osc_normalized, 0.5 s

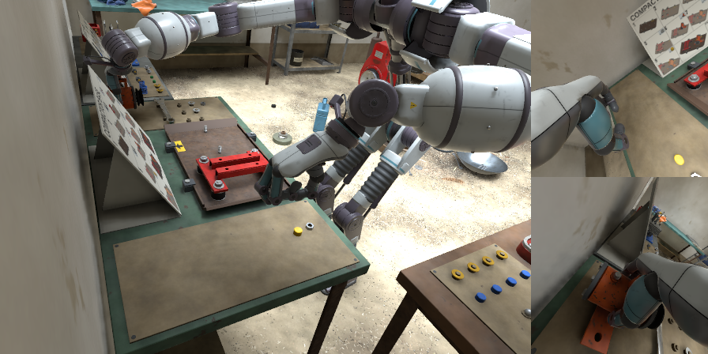R 887 -416 64, 0 0 -100, -1 -100 0, 66, tips 22 15 153, 34 101 155, 9 101 155. L 652 416 175, 0 0 -100, -100 9 0, 16, tips 24 -33 133, 26 -84 135, 9 -54 93. Base. Camera 978 856 608, -42 -70 -57, -89 44 12

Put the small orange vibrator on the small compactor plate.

[-0.194, -0.025, 0.133, 0.002, 0.000, 0.353, 0.14, 0.000, 0.000, 0.000, 0.000, 0.000, 0.000, 0.000, 0.000, 0.000, 0.000, 0.000, 0.000, 0.000, 0.000, 0.000, 0.74, 0.000, 0.000, 0.000, 0.000, 0.000, 0.000, 0.000, 0.000, 0.000, 0.000, 0.000, 0.000]
